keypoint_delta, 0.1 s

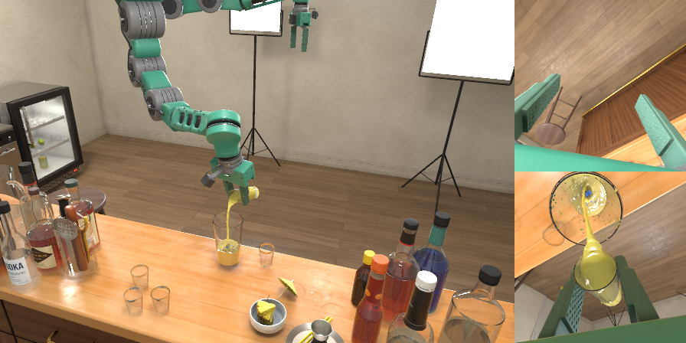R -39 544 926, 15 96 22, -84 0 55, 39. L 182 227 1702, 0 100 0, 32 0 -95, 104. Base. Camera 727, 1 44 90, 100 -2 0

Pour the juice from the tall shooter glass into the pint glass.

R495508492479493539543493497 L500500500 B500500500
